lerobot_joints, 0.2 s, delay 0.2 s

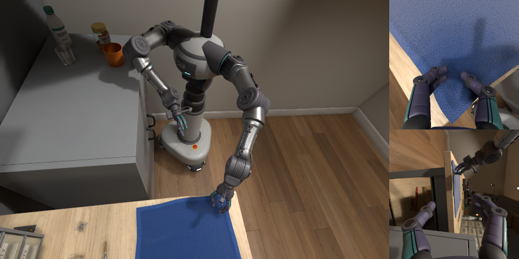R joints 103 -5 52 102 -23 47 -42, 332 176 854, 49 85 -17, 9 15 98, 52, tips 0 -33 96, 8 31 97, -8 31 97. L joints 113 45 21 51 -37 -33 74, 475 445 817, 52 12 -85, 7 -99 -10, 17, tips 0 15 96, 8 -14 97, -8 -14 97. Torso joints 207. Camera 676 415 1480, -50 -28 -82, -61 79 10
{"right_j1.pos": 103.2, "right_j2.pos": -5.5, "right_j3.pos": 51.6, "right_j4.pos": 102.3, "right_j5.pos": -22.6, "right_j6.pos": 47.2, "right_j7.pos": -41.6, "right_grip.pos": 63, "right_thumb_x.pos": 0.0, "right_thumb_y.pos": -32.6, "right_thumb_z.pos": 96.1, "right_index_x.pos": 7.6, "right_index_y.pos": 31.1, "right_index_z.pos": 97.0, "right_middle_x.pos": -7.6, "right_middle_y.pos": 31.1, "right_middle_z.pos": 97.0, "left_j1.pos": 113.4, "left_j2.pos": 45.5, "left_j3.pos": 20.6, "left_j4.pos": 50.7, "left_j5.pos": -36.9, "left_j6.pos": -33.5, "left_j7.pos": 73.9, "left_grip.pos": 20, "left_thumb_x.pos": 0.0, "left_thumb_y.pos": 14.6, "left_thumb_z.pos": 96.1, "left_index_x.pos": 7.6, "left_index_y.pos": -13.6, "left_index_z.pos": 96.7, "left_middle_x.pos": -7.6, "left_middle_y.pos": -13.8, "left_middle_z.pos": 96.9, "t1.pos": 206.9}

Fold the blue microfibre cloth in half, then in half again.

{"right_j1.pos": 103.2, "right_j2.pos": -5.5, "right_j3.pos": 51.6, "right_j4.pos": 102.3, "right_j5.pos": -22.6, "right_j6.pos": 47.2, "right_j7.pos": -41.6, "right_grip.pos": 63, "right_thumb_x.pos": 0.0, "right_thumb_y.pos": -32.7, "right_thumb_z.pos": 96.1, "right_index_x.pos": 7.6, "right_index_y.pos": 30.6, "right_index_z.pos": 97.1, "right_middle_x.pos": -7.6, "right_middle_y.pos": 30.6, "right_middle_z.pos": 97.1, "left_j1.pos": 112.1, "left_j2.pos": 45.4, "left_j3.pos": 21.1, "left_j4.pos": 50.1, "left_j5.pos": -36.5, "left_j6.pos": -32.9, "left_j7.pos": 73.5, "left_grip.pos": 66, "left_thumb_x.pos": 0.0, "left_thumb_y.pos": 34.7, "left_thumb_z.pos": 95.8, "left_index_x.pos": 7.6, "left_index_y.pos": -30.6, "left_index_z.pos": 96.6, "left_middle_x.pos": -7.6, "left_middle_y.pos": -35.2, "left_middle_z.pos": 96.2, "t1.pos": 206.9}
